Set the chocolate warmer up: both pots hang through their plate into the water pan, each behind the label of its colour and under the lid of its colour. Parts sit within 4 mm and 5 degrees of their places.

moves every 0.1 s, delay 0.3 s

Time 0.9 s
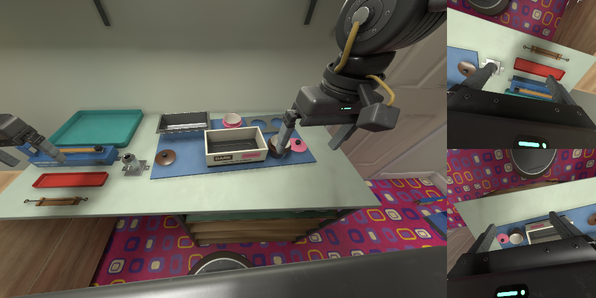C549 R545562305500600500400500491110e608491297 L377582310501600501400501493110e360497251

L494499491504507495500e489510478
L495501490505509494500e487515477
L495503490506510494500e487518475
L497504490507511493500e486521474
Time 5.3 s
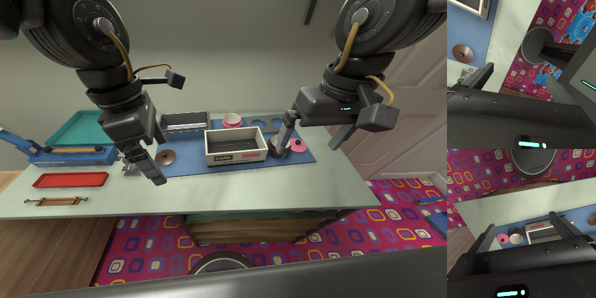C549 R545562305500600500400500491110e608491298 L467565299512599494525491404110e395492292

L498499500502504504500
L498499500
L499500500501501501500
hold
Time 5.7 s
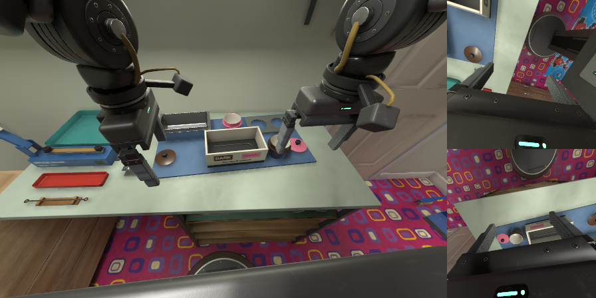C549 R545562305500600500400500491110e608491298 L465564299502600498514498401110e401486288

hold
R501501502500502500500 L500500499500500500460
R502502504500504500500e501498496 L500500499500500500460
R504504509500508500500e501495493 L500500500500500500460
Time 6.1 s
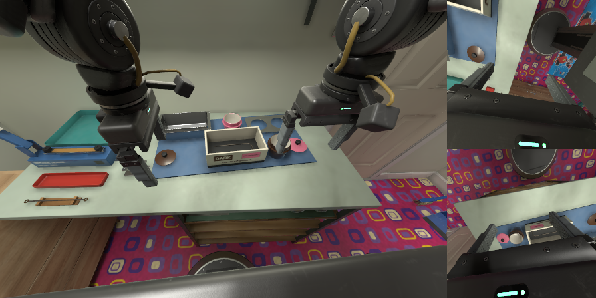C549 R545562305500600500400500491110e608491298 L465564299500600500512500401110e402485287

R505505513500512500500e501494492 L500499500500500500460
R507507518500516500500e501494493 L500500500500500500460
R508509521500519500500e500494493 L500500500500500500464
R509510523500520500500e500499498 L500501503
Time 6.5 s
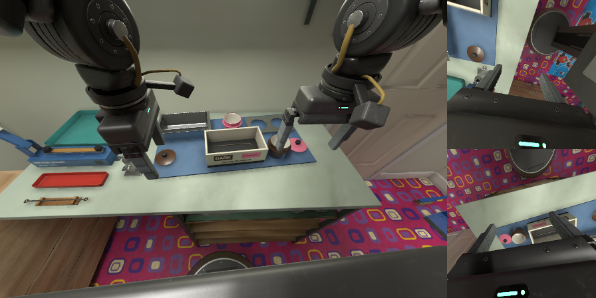C549 R546563307500600500400500499110e609490296 L465564299500600500512500401071e402485287

R509510523500521500500e501505505 L499503505
R509510523501521500500e501506506 L498506510
R509510524501521500500e498501503 L498509516
R509511524500520500500e498501503 L497512522
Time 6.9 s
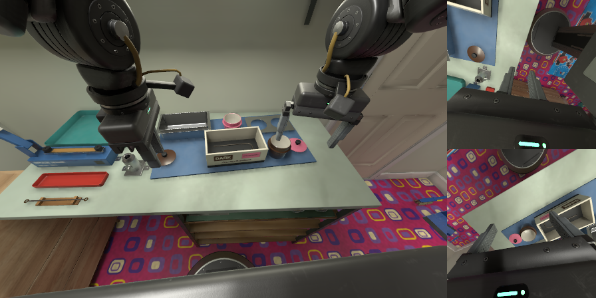C549 R549567315500600499403500525110e609488294 L465564300500600500512500401028e402484288

R509510523500520500500 L496515527
R509510523501521500500 L495518532
R509510523501521500500 L495520535
R509510523500521500500 L495521537
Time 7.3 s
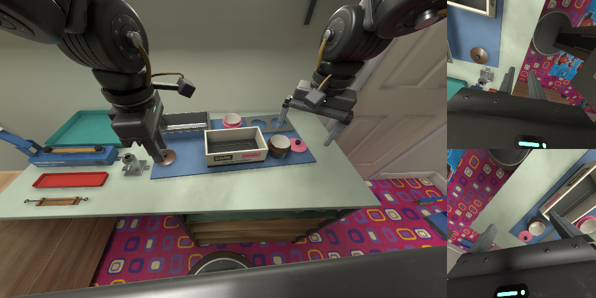C549 R553571325500600499414500552110e608490296 L464568307500600500512500401028e403487291

R510510523500520499500 L495521537e507514515
R509510523500520499500 L495521537e508513514
R509510523501520500500 L495520537
R509510523501521500500 L495521537
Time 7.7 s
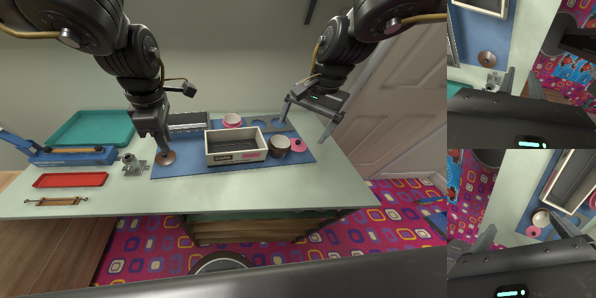C549 R556575334500600499433500574110e609493300 L462576321500600499512499401028e404493297

R509510523501521500500 L495521537
R509511523500521500500 L496521537
R509510523500521500500 L496520537
R509510523500520500500 L495520537
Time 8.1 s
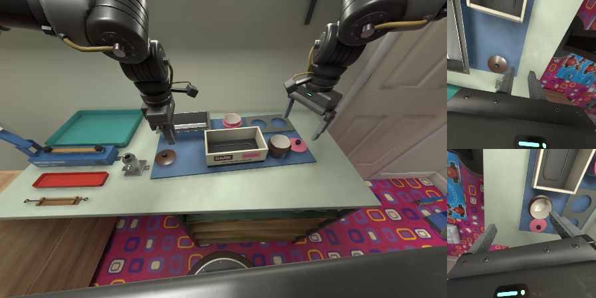C549 R560579344500600500457500590110e608497304 L460585336500600499512499401028e407499304

R509510523501520500500e495507509 L495520537
R509510523501520500500 L495521537
R508510523500520500500 L496521537
R509510522500521500500 L496521537
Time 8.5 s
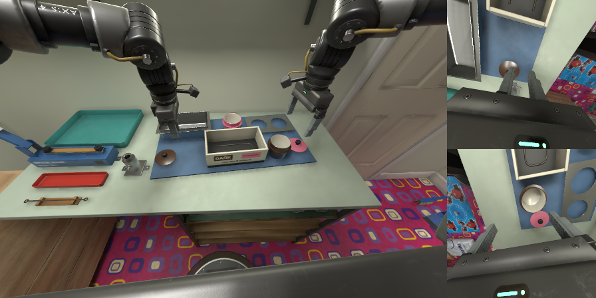C549 R564583353500600499485501599110e607501309 L458593350500600499512499401028e412506310

R509510523500521500500 L496520537
R509510523501521500500 L496520537
R509510522500520500500 L496519535
R508509521500519499500 L496517531
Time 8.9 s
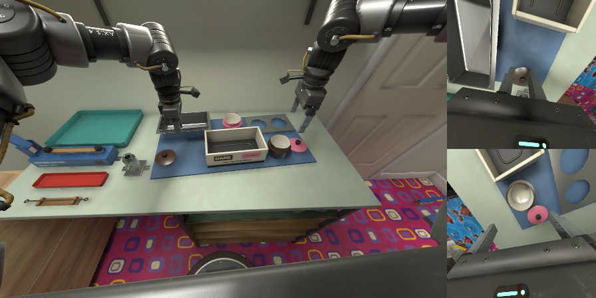C549 R568588362500600500514500599110e604505313 L456602365500600499512499401028e420514315

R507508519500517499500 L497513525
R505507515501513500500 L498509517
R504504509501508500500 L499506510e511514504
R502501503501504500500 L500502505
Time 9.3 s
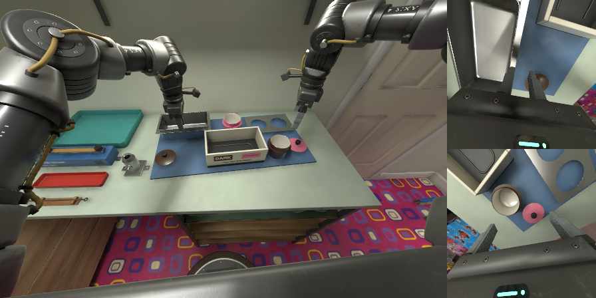C549 R571592371500600499540501591110e601510317 L454609378500600499512499401028e430524320

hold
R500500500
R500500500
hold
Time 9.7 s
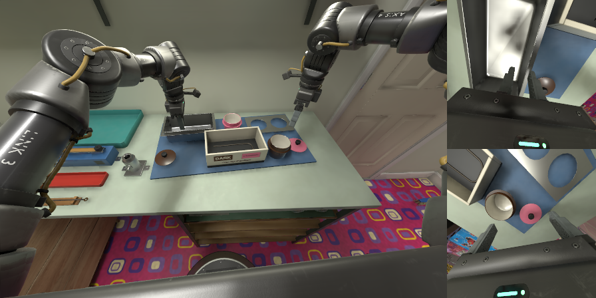C549 R572593374500600500550500587110e599512319 L454611383500600500512500401028e436529322

L502500499
L504500498
L508499495
L512499492
L514499492
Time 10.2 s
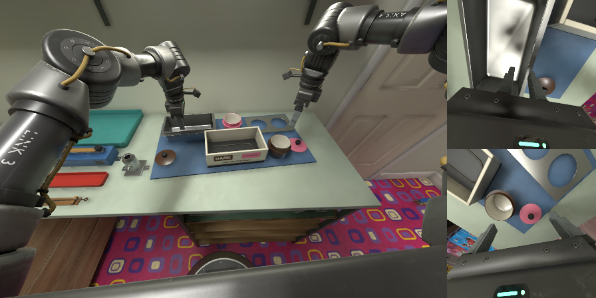C549 R572593374500600500550500587110e600512319 L454611382500600500512500401028e436529322

L512499493
L508502496
L503507498
L501513499
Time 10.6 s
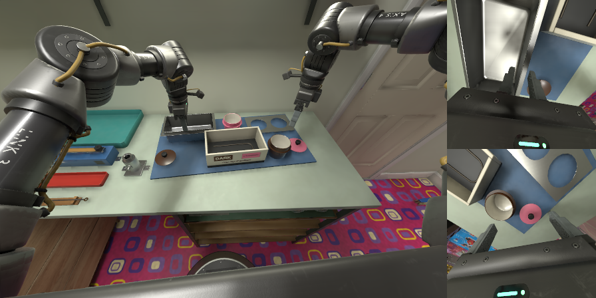C549 R572593374500600500550500587110e600512319 L458611380500600500512500401028e436528322

L499517500
L500518500
L500515500
L500510500
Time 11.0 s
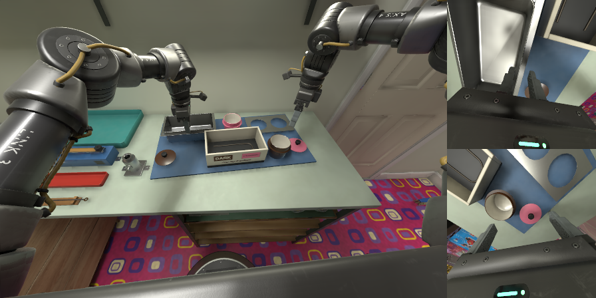C549 R572593374500600500550500587110e599512319 L460614379500600500512500401028e436529322

L500506500
hold
L500501499
hold
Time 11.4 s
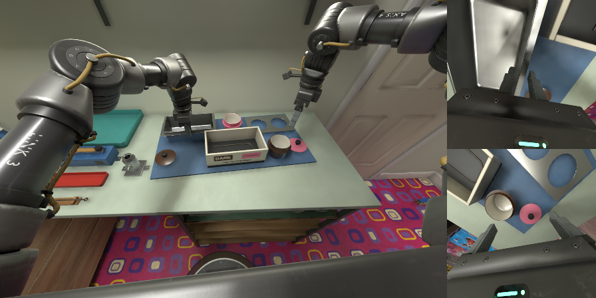C549 R572593374500600500550500587110e600512319 L460620379500600500512500401028e436533323

hold
hold
R500500500500500500460 L500500500500500500472
R500500500500500500460
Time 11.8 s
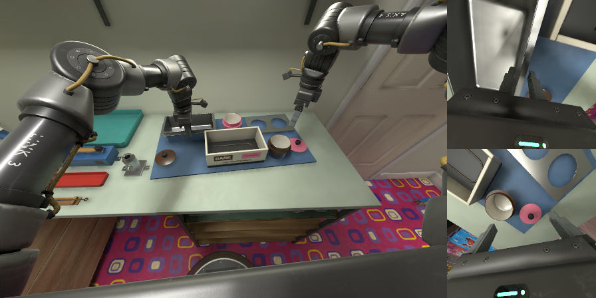C549 R572593374500600500550500587110e600512319 L460620379500600500512500401028e436534323

R500500500500500500460
R500499500500500500460
R500500500500500500460
R500500500500500500472
hold
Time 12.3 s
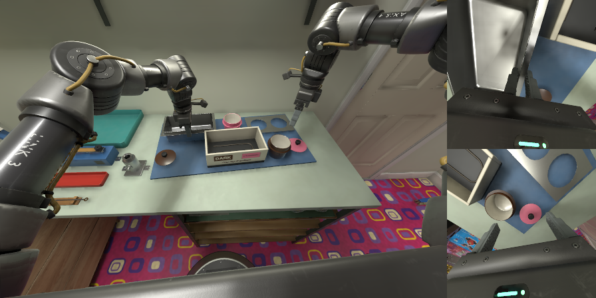C549 R572593374500600500550500587091e600512320 L460620379500600500512500401016e436534323

hold
R499500501500501500500 L500497500
R499502502500502500500 L500493500500500500500
R498505505500504501500 L500484500501500500500
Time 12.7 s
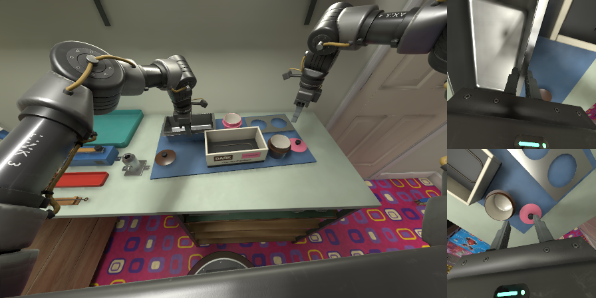C549 R573593375500600500550500587048e600512320 L460620379500600500512500401016e436533323

R497509509501507501500 L500473499502500500500
R496513514502511502500 L500461501504500501500
R494517518502513502500 L501452500505500501500
R494519522502515503500 L507451497
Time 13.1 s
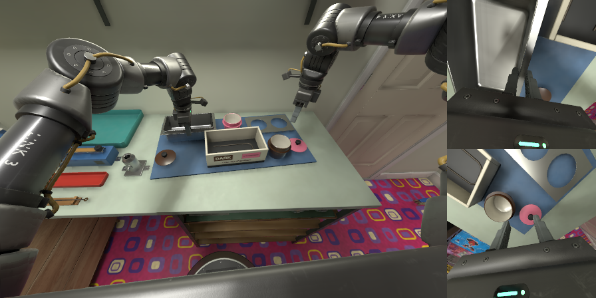C549 R572594375499600500552500585048e599513320 L460618379500600500512500401016e436532322

R493521524503517503500 L515455491
R493521525503518503500 L526467484
R494522525503518502500 L537476478
R494521525504517502500 L544487473e513484491
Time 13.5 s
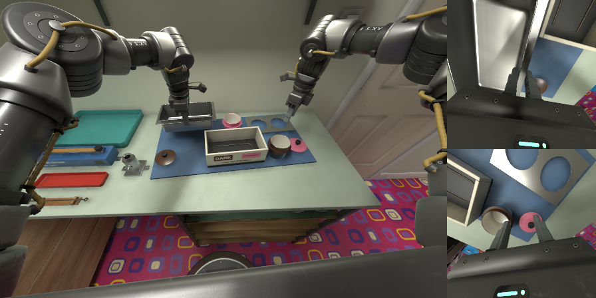C549 R570601383497600502566500575048e596519324 L461601379499600505512505401016e435520319

R494521524504517502500 L547495471e515488493
R493521524504517502500 L548502469e518495496
R493521524504517502500 L547505470e519499497
R493522525504517501500 L548507470
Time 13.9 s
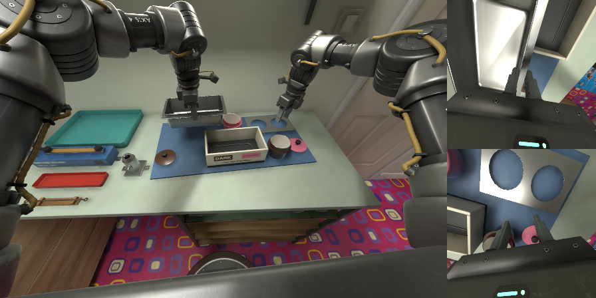C549 R567609393494600507583500557048e590528329 L474591371499600505512505401016e440512315

R494521525504517501500 L548506470
R495520523504516501500 L545506472
R496517520504514501500 L542505473
R496514516503511500500 L534504478
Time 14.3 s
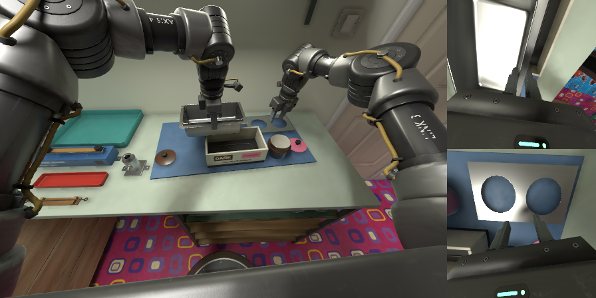C549 R565618403494599513594500535048e582537333 L494593358499600505512505401016e448511314

R497509511502508500500 L523502485
R497505507502505500500 L513501492
hold
hold
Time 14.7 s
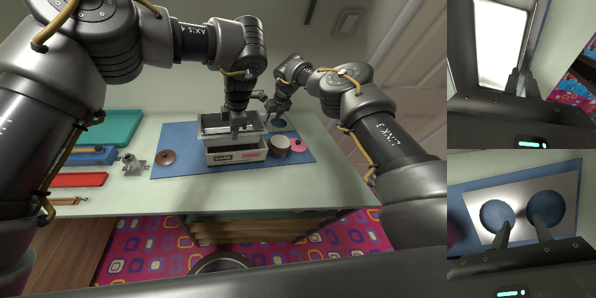C549 R563625411496598519599501516048e571547336 L510595348499600505512505401016e459513312

hold
L500498500502500500500
hold
hold
